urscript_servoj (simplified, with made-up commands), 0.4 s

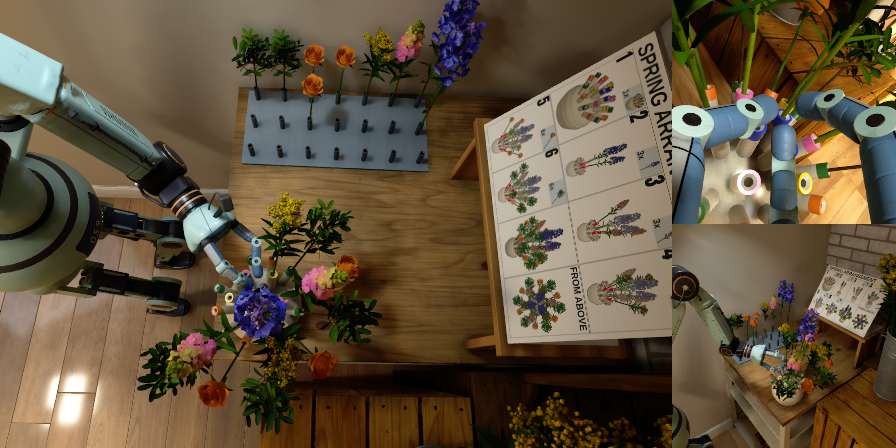R joints -1 15 137 53 -66 74, 468 -172 202, 67 -72 -21, -73 -68 2, 15, tips 0 -13 145, 14 9 147, -14 8 146. Torso joints 204. Base. Camera 588 -324 955, 4 32 -95, 100 1 4
servoj([-0.0238, 0.2547, 2.3838, 0.9272, -1.1554, 1.2890])
rq_move(228)
set_thumb([0.000, -0.013, 0.145])
set_index([0.014, 0.009, 0.147])
set_middle([-0.014, 0.008, 0.146])
set_torso([0.204])
set_base([0.000, 0.000, 0.0000])

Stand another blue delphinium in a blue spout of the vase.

servoj([-0.1636, 0.3101, 2.3907, 0.8166, -1.2005, 1.3314])
rq_move(225)
set_thumb([0.000, -0.016, 0.146])
set_index([0.014, 0.008, 0.147])
